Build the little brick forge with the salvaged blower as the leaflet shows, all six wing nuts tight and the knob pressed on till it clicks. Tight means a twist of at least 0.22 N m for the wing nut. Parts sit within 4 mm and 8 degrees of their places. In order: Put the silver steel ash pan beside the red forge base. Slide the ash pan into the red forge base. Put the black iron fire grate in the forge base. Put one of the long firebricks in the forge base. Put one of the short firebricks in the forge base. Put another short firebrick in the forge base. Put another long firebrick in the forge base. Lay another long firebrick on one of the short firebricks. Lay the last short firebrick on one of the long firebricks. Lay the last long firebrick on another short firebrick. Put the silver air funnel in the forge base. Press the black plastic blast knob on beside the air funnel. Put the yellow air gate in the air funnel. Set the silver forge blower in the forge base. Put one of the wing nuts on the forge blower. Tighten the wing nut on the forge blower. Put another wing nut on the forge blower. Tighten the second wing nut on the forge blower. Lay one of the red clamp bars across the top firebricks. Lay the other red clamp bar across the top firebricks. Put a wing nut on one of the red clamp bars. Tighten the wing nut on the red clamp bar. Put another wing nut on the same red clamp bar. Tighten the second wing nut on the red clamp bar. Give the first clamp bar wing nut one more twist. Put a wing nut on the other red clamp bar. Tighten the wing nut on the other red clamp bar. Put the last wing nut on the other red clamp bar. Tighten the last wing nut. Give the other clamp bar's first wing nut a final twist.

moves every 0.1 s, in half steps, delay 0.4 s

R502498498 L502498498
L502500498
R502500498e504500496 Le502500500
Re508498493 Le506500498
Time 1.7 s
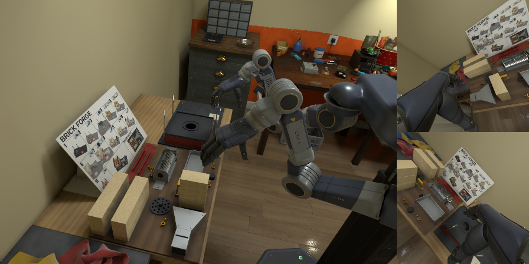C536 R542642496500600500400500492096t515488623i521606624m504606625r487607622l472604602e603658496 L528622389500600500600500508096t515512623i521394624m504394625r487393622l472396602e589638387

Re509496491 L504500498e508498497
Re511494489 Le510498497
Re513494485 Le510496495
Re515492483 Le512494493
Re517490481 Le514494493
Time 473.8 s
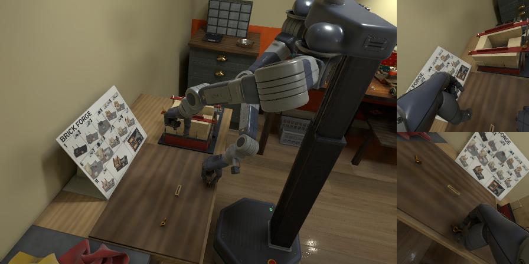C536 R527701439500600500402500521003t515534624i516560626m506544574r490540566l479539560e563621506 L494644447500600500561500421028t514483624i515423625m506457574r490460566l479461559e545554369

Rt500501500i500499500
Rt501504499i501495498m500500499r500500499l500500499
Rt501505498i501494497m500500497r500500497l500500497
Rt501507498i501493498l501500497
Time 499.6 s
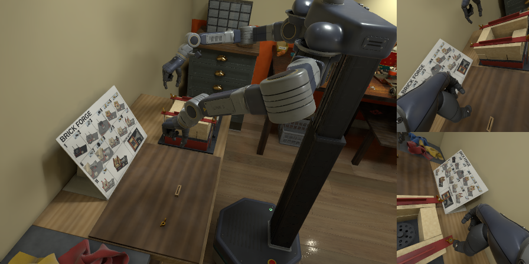C536 R479645544500600496416498446028t516517625i515577626m506543574r490540566l478539560e571593592 L492652437500600500566500425015t515475624i515433625m506457574r490460566l479461559e550560365

L487560425498486500500t500497500i500504499m500499500r499500500l499500500
L489558425498486502500t500490497i501510496m500500498r500500499l500500498
L489558425500486502500t499508503i498489503m500500501r500500502l500500501e528562506
R504500502 L489560425500486500500r500500501
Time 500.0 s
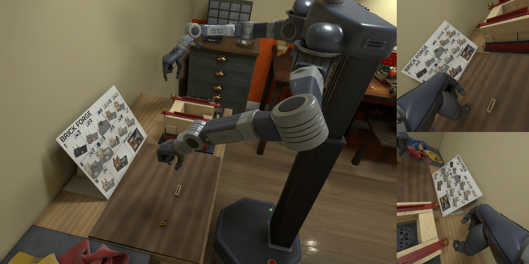C536 R479636544500600496416498446028t516517625i515577626m506543574r490540566l478539560e571588593 L489665420500600500574500433009t515471624i515437625m506457574r490460566l479461559e558573360

L487558427498486500500
L487554431498486500500
L490544443500488500500
L495534456500492502500
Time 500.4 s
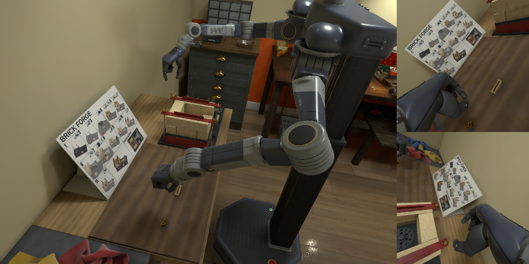C536 R479636544500600496416498446028t516517625i515577626m506543574r490540566l478539560e571588593 L486679404500600501581500441000t516462622i517447622m506457573r490460565l479461558e567588360

L498518476498496502500
L502504494498498500500
hold
hold
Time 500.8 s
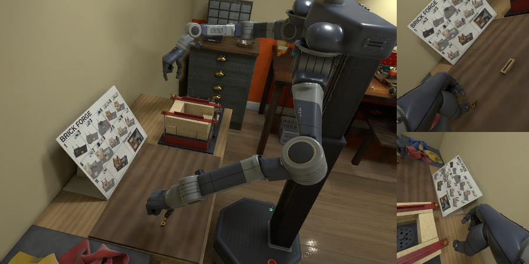C536 R479636544500600496416498446028t516517625i515577626m506543574r490540566l478539560e571588593 L483691388501600501586500449008t515470625i515437625m506456574r490460566l479461559e570600364

hold
hold
L502514500500498500500
L500530498500496502500e491518513
